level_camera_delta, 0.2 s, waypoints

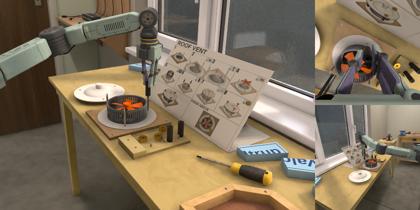R -29 428 1205, 0 100 0, 84 0 -54, 19. Base. Camera 568, 0 40 92, 100 -1 0

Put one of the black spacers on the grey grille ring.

R500517500500500500489 B500500500
